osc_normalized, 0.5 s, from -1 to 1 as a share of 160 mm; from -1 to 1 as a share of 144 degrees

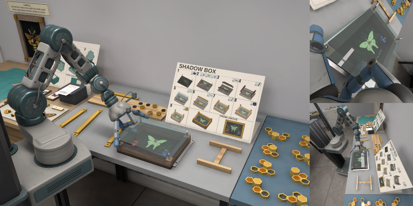R 418 -45 54, 17 -62 -77, -96 -26 0, 160, tips 0 -122 139, -23 0 98, 0 128 134, 6 0 144. Base. Camera -345 -940 846, 62 62 -48, 69 -72 -4

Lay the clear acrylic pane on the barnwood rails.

[0.003, 0.007, -0.028, 0.060, 0.017, 0.002, -1.00, 0.000, -0.043, -0.029, 0.000, 0.000, 0.000, 0.000, -0.016, 0.015, 0.000, 0.000, 0.000, 0.000, 0.000, 0.000]
